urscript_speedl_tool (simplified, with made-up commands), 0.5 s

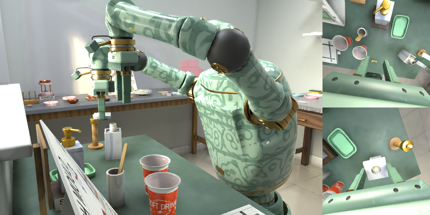R -207 210 906, -1 100 1, -19 -1 98, 57. L -103 119 709, 0 100 -1, -45 1 89, 40. Base. Camera 1171, 0 20 98, 100 0 0

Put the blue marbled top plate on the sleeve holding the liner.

right: speedl(in_tool([-0.060, -0.012, 0.013, 0.00, 0.00, 0.02]), a=5)
right: rq_move(146)
left: speedl(in_tool([0.000, 0.000, 0.000, 0.00, 0.00, 0.00]), a=5)
left: rq_move(160)
set_base([0.000, 0.000, 0.000])
